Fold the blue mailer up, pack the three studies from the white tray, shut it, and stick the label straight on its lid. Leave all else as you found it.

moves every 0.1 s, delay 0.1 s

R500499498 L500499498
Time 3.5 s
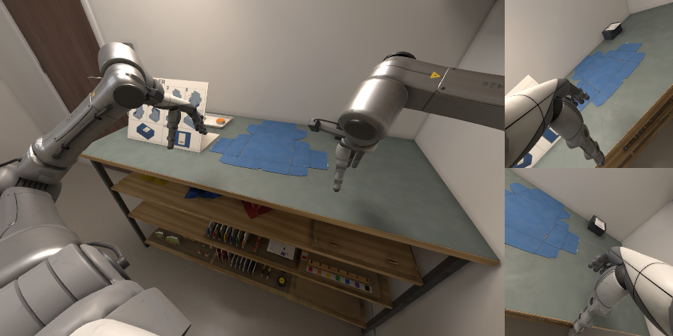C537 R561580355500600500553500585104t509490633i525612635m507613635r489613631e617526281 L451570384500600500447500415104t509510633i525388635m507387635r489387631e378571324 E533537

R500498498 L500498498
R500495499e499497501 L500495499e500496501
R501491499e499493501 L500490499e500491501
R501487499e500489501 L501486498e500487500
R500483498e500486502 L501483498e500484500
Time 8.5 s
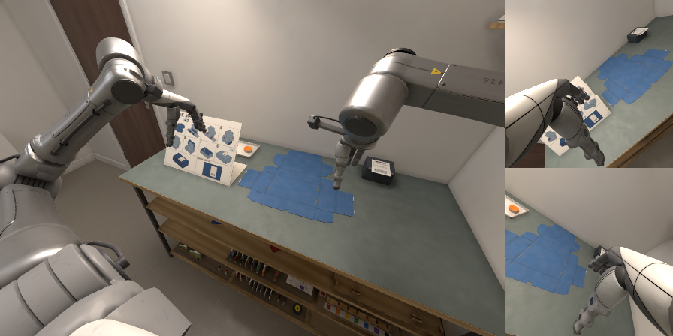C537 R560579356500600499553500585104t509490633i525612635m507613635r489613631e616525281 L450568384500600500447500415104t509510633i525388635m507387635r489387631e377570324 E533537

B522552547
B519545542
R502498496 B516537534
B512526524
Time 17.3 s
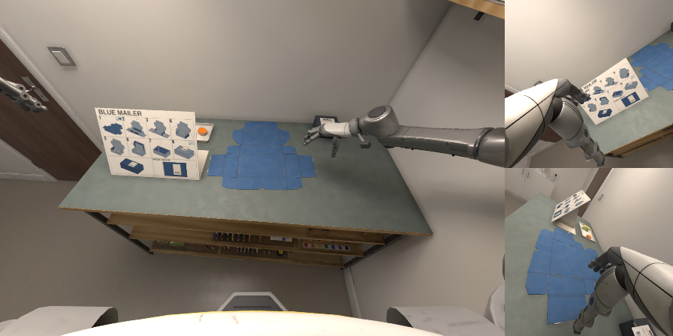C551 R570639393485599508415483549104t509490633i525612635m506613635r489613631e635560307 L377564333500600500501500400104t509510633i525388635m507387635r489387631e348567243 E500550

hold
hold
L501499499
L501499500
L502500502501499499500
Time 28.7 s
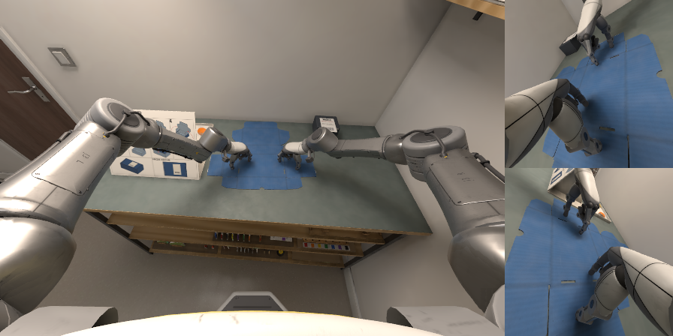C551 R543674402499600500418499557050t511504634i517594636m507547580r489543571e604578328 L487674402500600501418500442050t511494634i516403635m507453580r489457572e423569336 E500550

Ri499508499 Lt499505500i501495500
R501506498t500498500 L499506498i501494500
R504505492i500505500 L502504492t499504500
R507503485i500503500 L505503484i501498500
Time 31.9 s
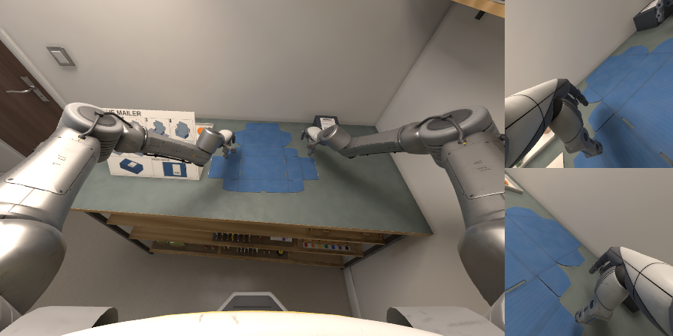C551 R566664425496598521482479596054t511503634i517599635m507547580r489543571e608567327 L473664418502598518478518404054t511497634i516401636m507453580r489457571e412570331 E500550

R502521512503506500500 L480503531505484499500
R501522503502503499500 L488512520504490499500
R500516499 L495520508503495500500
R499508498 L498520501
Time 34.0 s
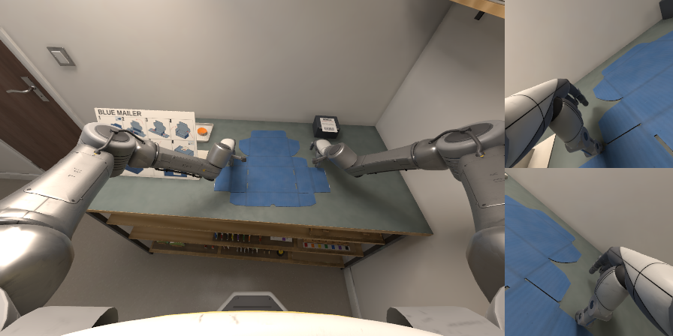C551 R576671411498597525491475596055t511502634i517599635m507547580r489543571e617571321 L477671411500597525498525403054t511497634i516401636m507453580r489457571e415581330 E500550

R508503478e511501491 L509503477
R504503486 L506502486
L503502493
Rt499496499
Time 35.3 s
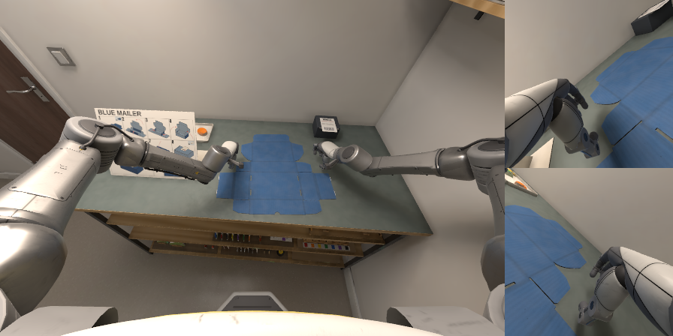C551 R577668404493597523470475592032t514516626i516582624m507547580r489543571e627573311 L480668404504597524479525405033t514483624i516416626m507453580r489457571e409576329 E500550

R497502497500481500500t500501499 L502502497500518499500
R496502496500481501500 L502502496500519499500
R493502497500481501500t499500502i500498500 L501502496499519500500t499501503i500501499
R492502498501481501500t500505501i501493499m500500498r500501498 L500502497499518500500t500495500i501507498m500500498r500499498
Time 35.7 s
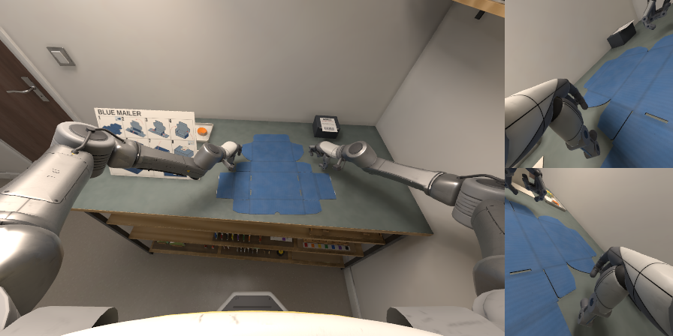C551 R575669404487597520445476580030t514518622i516582623m507547580r489543571e627593301 L481669402511597522455525414030t514481622i516419624m507453580r489457571e404579326 E500550

R492502499501480501500t500501500i500500501m501500500r501500500 L501503498500518499500t500499500i500500499m500501500r501500500
R492502499500480500500t500505498i500497500m500500499r500500499 L501503497500518499500t500497499i500502500m500500499r500500499
R491502499500481500500t500499499i499504501m500500501r500500501 L501502497500518499500t500501499i499496501m500500501r500500501
R492501499500481500500 L502502497500518499500
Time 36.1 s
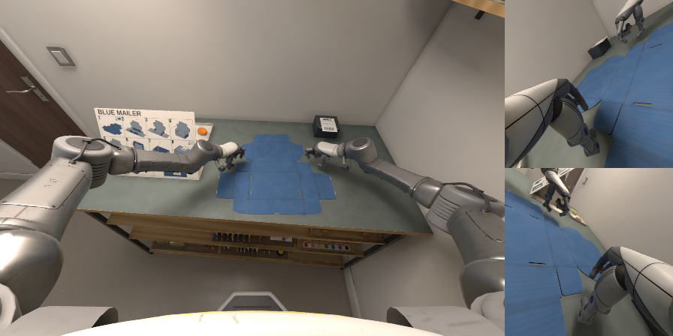C551 R572671403480597515424475560026t515521623i517579623m507547580r490543571e620600303 L483671401516597518434524429026t515479623i517421623m507453579r489457571e403585323 E500550

R492502498500481499500 L502503497500518499500m500500501
R493506499499485499500 L501507497500514499500i500499500
R495511499499489500500 L501512497500509500500
R497512498500494500500 L500513498500505500500
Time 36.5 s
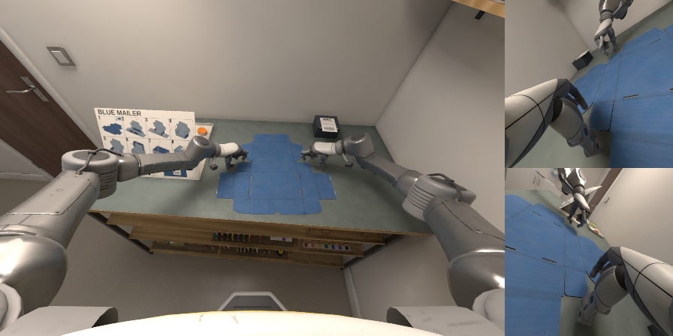C551 R569673403477597510411475538028t515520623i516581624m507547580r489544571e610601311 L484673401520597514418525448028t515480622i516419623m507453580r489456571e405593320 E500550

R498510498500498499500 L500509499
R499507497 L500506498
hold
hold
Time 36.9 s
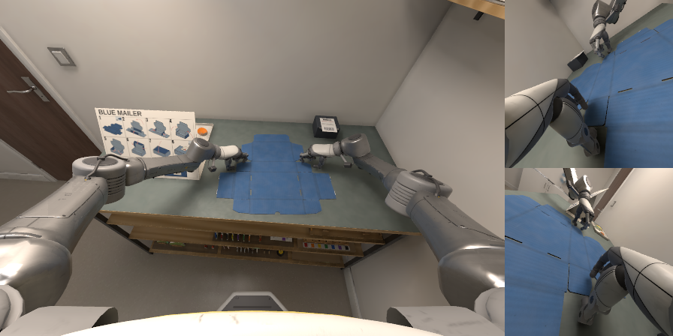C551 R569676404477597509409475532027t515521621i516581624m507547580r489544571e603603316 L484676401521597513416525451027t515478621i517419623m507453580r489456571e408596321 E500550

Lt499503502
Rt499498502 L501504498
R497503497t499497502 L504502498
R494501496 L508501497t499504502
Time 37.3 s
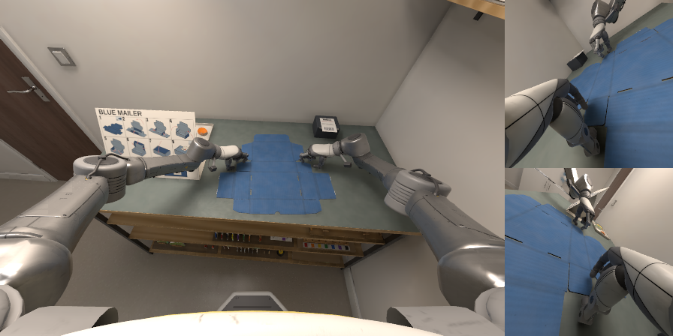C551 R569676404478597508409476533026t515521621i516581624m507547580r489544571e603602316 L484676401520597513416524451027t515478621i517419623m507453580r489456571e408596321 E500550

R492501496 L510501497
R492501497 L510500497
R494499497500500502500 L507498498500499498500
R496495497500500503500 L503495498500499497500
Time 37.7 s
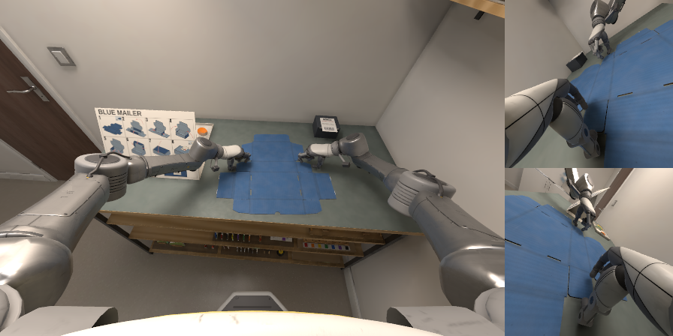C551 R566675403478597508408476533029t514519622i516581624m507547580r489544571e604602315 L487675401520597512416524451030t514482622i517419623m507453580r489456571e409595321 E500550

R498493498500501505500t500501501 L500493498500500495500t500498501
R499490498501501506500 L500490498501500494500
R499487497501500508500t501504500 L500488498500500492500t501496500
R498485497500500510500 L501485498500500490500t501495499
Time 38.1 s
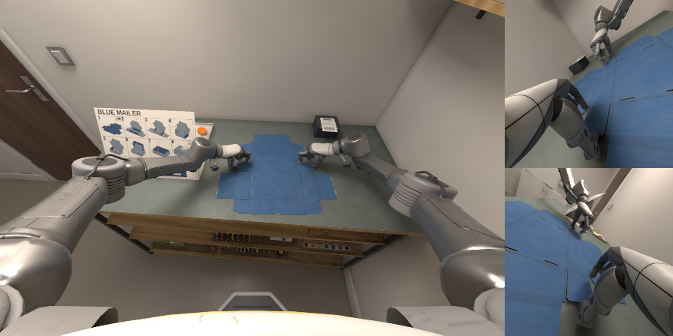C551 R566673402472596508410471533032t514516624i516581624m507547580r489544571e605603313 L488673400526596513418529451032t514484624i517419623m507453580r489456571e407597319 E500550

R496485498500500511500t501506499 L502485498500500488500t501494499
R493485498500500511500 L505485499500500488500t501493498
R491486499500501508500t501508498 L507487499500499492500t501492498
R492488498500501504500 L507489499500499496500t500498499
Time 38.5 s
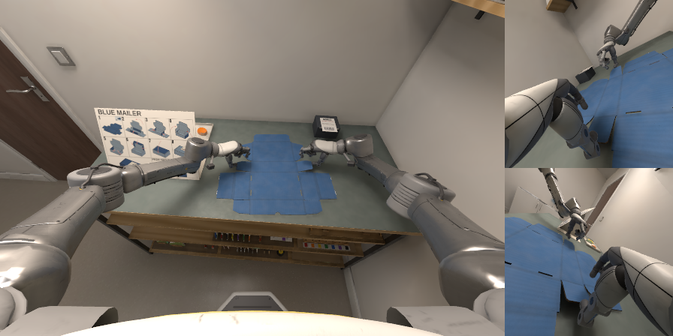C551 R564667402457590508416457532029t514519623i516581624m507547580r489544571e604604313 L489667400541591512423541452029t515480623i517419623m507453580r489456571e406601315 E500550

R494490498500500502500t501503499 L506491499t500502500
R496494498t500501499 L503494498
R502499498500500500500 L497500498
R508505497500500498500 L490506499500500501500
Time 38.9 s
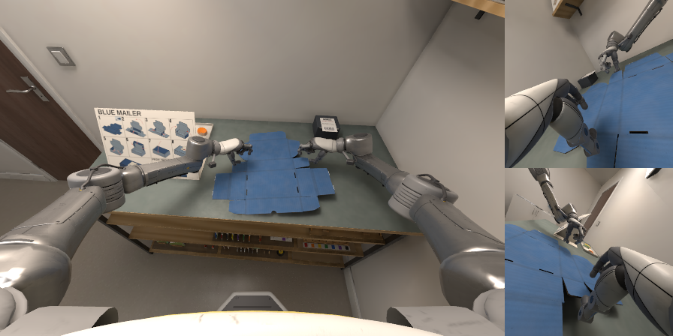C551 R561663402454588508418454533025t515523622i516581624m507547580r489544571e605604312 L492663400544589513425544451028t515479622i517419623m507453580r489456571e405601315 E500550

R512510498500500494500t500498500 L487511499500500506500
R512515498500500489500t499497501 L486515499501500511500
R508521498500500487500 L490521499501500513500
R503523498501500487500 L495524499502500513500
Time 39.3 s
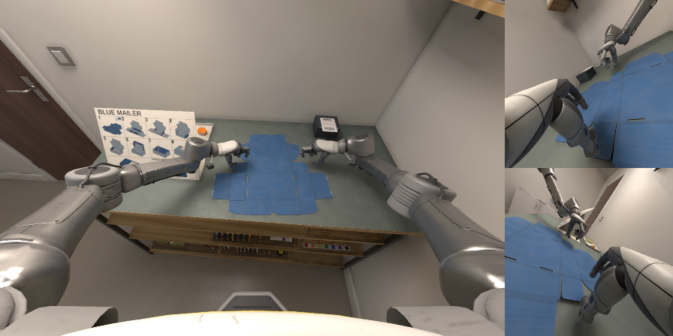C551 R567668402462592508414461533026t515522621i516581624m507547580r489544571e605603313 L487668400536592513421538451028t515480622i517419623m507453580r489456571e405600316 E500550

R500515498501500491500 L499515499502500509500
L500504499
hold
hold
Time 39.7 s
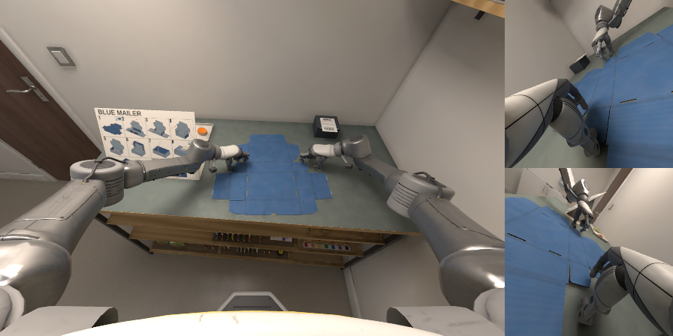C551 R568675402473596509410472532027t515521622i516581624m507547580r489544571e604603314 L485675400524596515417528451027t515479622i517419623m507453580r489456571e407598318 E500550

Lt500502501
Rt500499500
R500498497 L496498497500500500500
R503495495500500499500t500498500 L490494495499500501500
R506493494 L486495494499499502500t500502501
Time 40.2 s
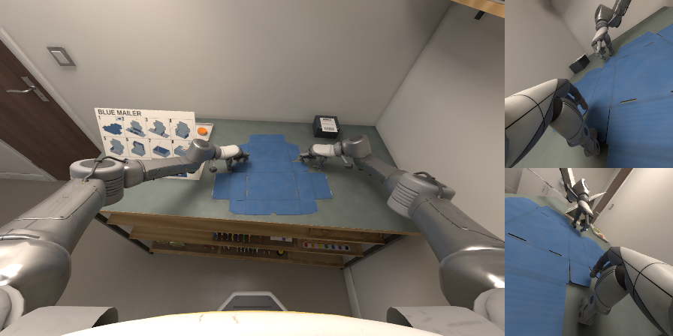C551 R568675402474596509410472532027t515521622i516581624m507547580r489544571e605603313 L485675400523596515417527451028t515479622i517419623m507453580r489456571e406597319 E500550

R506493493500500499500t500499500 L487502494499499502500
R507496493500499499500t500501500 L496506495499501501500t500499500
R507500493499499499500 L508505496499505500500t500499499
R507502494499500499500 L517502497500507500500
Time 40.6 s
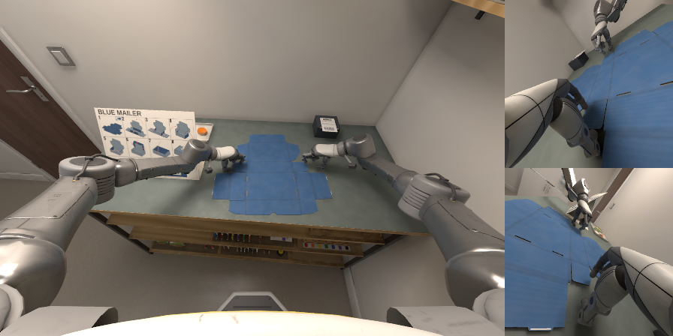C551 R571673400475596509409474532029t515519622i516581624m507547580r489544571e610602311 L481675398521597513417525451029t515481623i517419623m507453580r489456571e403595318 E500550

R505504495 L520501498500507500500
R502504497 L520500497500507500500
R500503498 L519500497500507500500
R499502498 L514500497500505500500
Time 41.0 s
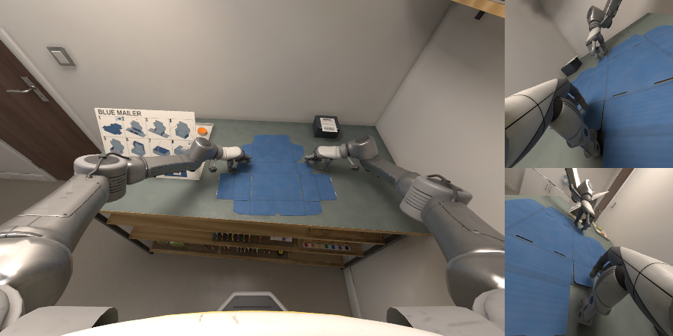C551 R574675399476597508409475532028t515520622i516581624m507547580r489544571e610602310 L488676397522597510412524459029t515480622i517419623m507453580r489456571e409596321 E500550

R499501498500499499500 Lt500499501
Rt500499501
R499500498500500500500
hold
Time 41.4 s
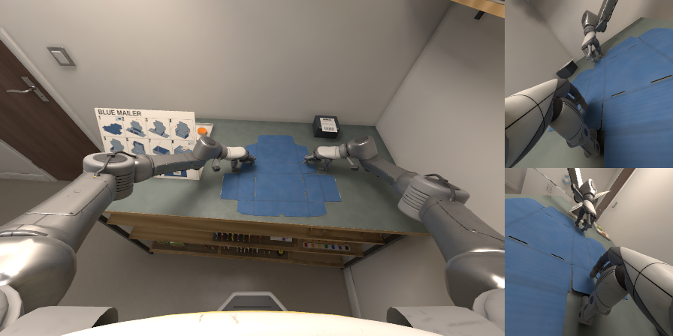C551 R574676399477597508408476531027t515521621i516581624m507547580r489544571e609602311 L492676397522597509410524463028t515480622i517419623m507453580r489456571e413596322 E500550

hold
R497501495500502500500t500498501 L501501498501502499500t500500501
R494501492500503500500 L502501497501503499500
R492501493 L503501497
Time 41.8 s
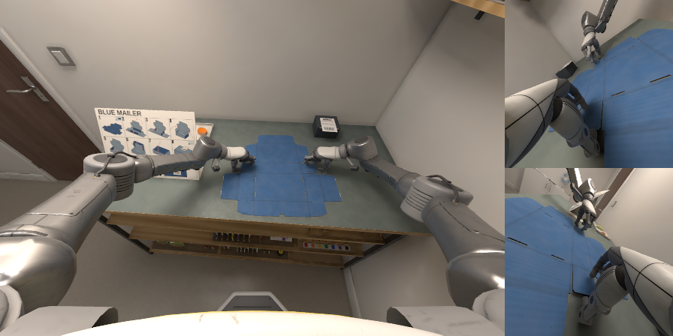C551 R573676398478597508409476533027t515521622i516581624m507547580r489544571e611602310 L492676397523597509410524465028t515480622i517419623m507453580r489456571e413596322 E500550

R492501496 L505501498
R494498498500500502500 L504498499500500499500
R496495498500500503500 L502495498500500498500
R498493498501500504500 L501492498500500495500
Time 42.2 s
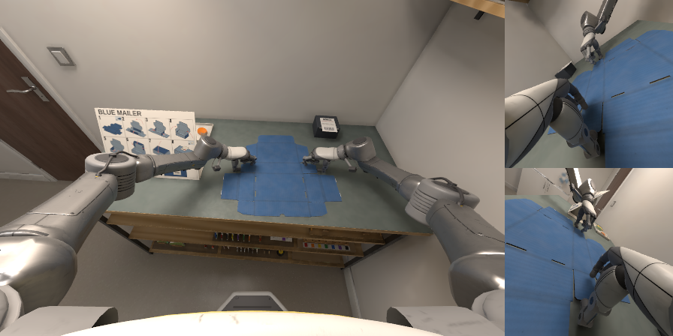C551 R571675397476597508409475534031t514517623i516581624m507547580r489544571e613602308 L493675397523597509409525466030t514482623i517419623m507453580r489456571e414596322 E500550

R499490498501500506500t500503500 L500490498500500493500t501497500
R498487498500500509500t501504500 L499487498500500492500
R497486498500500510500 L500486499500500490500t501495499
R496485498500500511500t501505500 L502485499500500489500
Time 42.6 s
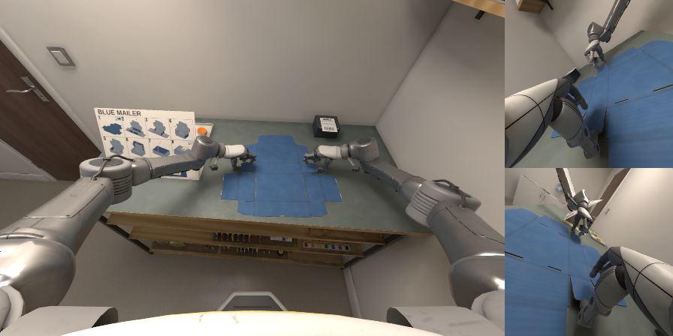C551 R570671397467594508412466534031t514517623i516581624m507547580r489544571e613603307 L493671397532594509412534466030t514482623i517419623m507453580r489456571e411598320 E500550

R495484499500500511500t501505499 L504485499500500489500t501495499
R492486499500500508500 L506486498500500492500
R490488498500500504500t501506499 L508488498500500495500t501495499
R490492498500500502500 L507492498
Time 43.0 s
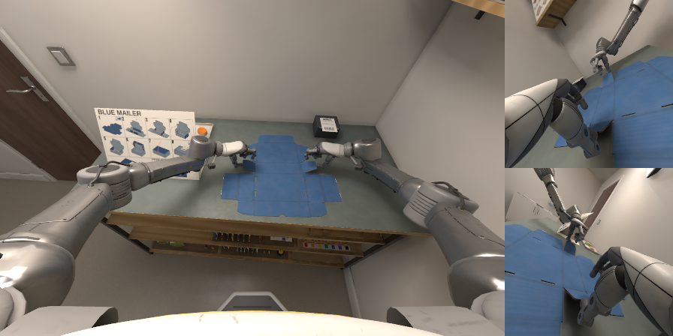C551 R568665397455589509417455534029t514518622i516581624m507547580r489544571e613604307 L496665397544589509417544466029t515481622i517419623m507453580r489456571e410601318 E500550

R493496498 L505496498
R500502499 L499502499
R506507499500501499500 L493507499500500501500
R510512498500501494500 L488512499500500505500
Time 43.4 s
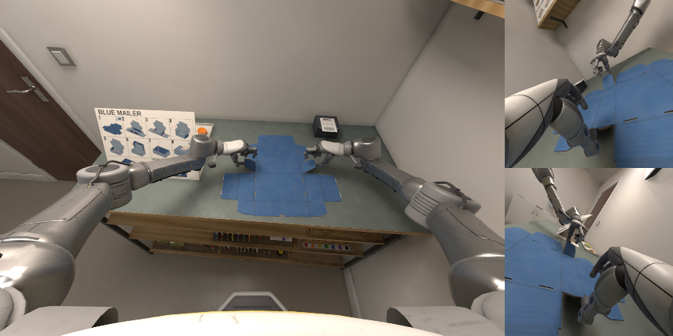C551 R568664397455589508418455534026t515521622i516581624m507547580r489544571e613604307 L496664397545589509417545466027t515479621i517419623m507453580r489456571e410601318 E500550

R512516498500500490500 L486516499500500510500t500498501
R508521498501500487500t500501501 L490521499501499513500t500500501
R503523498501500487500t500498500 L496524499502499513500t500502501
R500515498501500491500t499497500 L499516498501500509500t500503500
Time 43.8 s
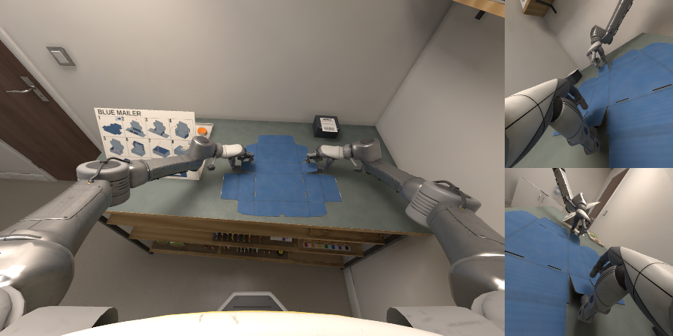C551 R573673397469595509412467534025t515523622i516581624m507547580r489544571e613603307 L491672397531595510412533466025t515477622i517419623m507453580r489456571e410599319 E500550

R499504499
R499499498
Rt500498500 Lt500501500
R499499499 L500499499
R494500499500500501500t500498501 L507500499501500499500
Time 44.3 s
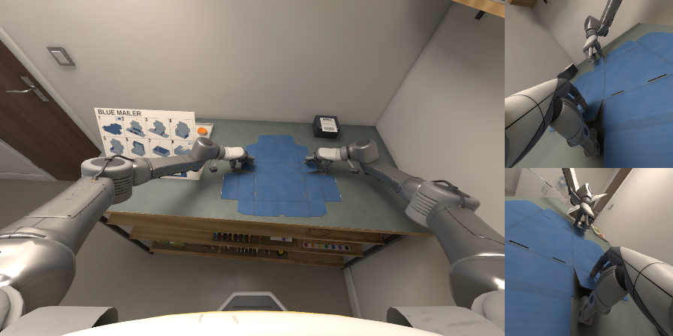C551 R573675397474596510410472534027t515521622i516581624m507547580r489544571e613603307 L491675397526596510410528466028t515479622i517419623m507453580r489456571e411598320 E500550

R488500500501500502500t500498501 L513500499501500498500
R484498500501500502500 L515498499501500498500
R484495499501500502500 L515494499500500498500
R487490499500500501500 L511489499500500499500
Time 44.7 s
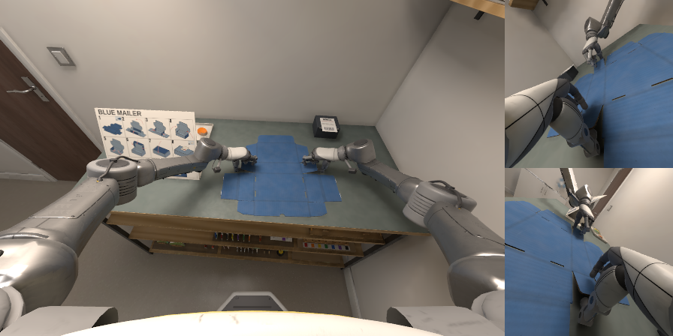C551 R569675397472595510411470534029t515519622i516581624m507547580r489544571e612604308 L496675397528596511411530467028t515480622i517419623m507453580r489456571e414599321 E500550

R490484499500501499500 L508484498500500500500
R490480498500502498500t500501500 L508481498500498501500
R488480499499505499500 L510480499500495502500
R485482503499511499500t500502499 L514482503499490503500
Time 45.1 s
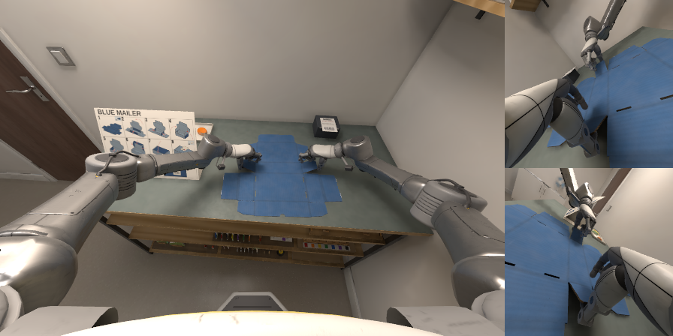C551 R564670397473596511411471535029t514519623i516581624m507547580r489544571e616601306 L500670397527596511411530465029t515480622i517419623m507453580r489456571e414595323 E500550

R481484507499515498500 L518484506499485502500
R479488508499517498500 L521488507499483502500
R477492507499518498500 L522493507499482502500
R477499507500519499500t500502500 L522499508499482501500t500498500
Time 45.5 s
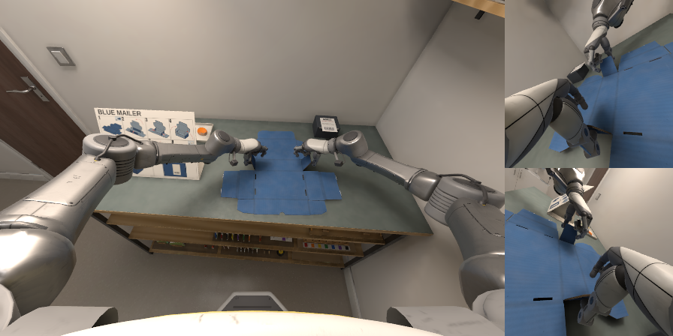C551 R557664400478597513419475553029t515519622i516581624m507547580r489544571e620596306 L507664400522597514419526448029t514481622i517419623m507453580r489456571e416584329 E500550

R479505507501519500500 L520505507500482500500
R483511505501518500500t501504500 L516511504500482500500t501496499e535490509
R487513503500516500500 L511514502501484501500
R488512501500512500500 L509513502501488501500
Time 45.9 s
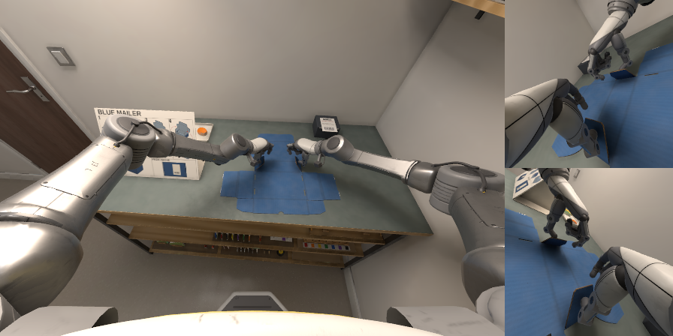C551 R549666403484597518437475573028t515520622i516581624m507547580r489544571e619590311 L515666403517597517435524428028t515480622i517419623m507453580r489456571e429577334 E500550

R490510500501508500500 L508511500501492501500
R492509499501504499500 L506510499501495501500
R493508498 L505509498t500500501
R494507498 L504508498500500500500
